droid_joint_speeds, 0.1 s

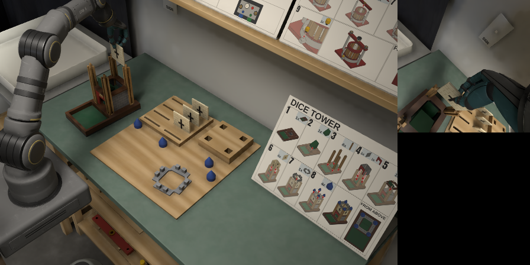R joints -25 34 7 66 -19 57 38, 559 252 260, -16 4 -99, 99 -2 -16, 2, tips 13 31 104, 18 46 103, 3 46 101. Torso joints 578. Base. Camera -201 -939 1119, 51 53 -68, 71 -70 0

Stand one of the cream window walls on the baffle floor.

[0.00, 0.02, -0.01, 0.01, 0.00, -0.03, 0.01, 0.99, 0.000, 0.000, 0.000, 0.000, 0.000, 0.000, 0.000, 0.000, 0.000, 0.000, 0.000, 0.000, 0.00]
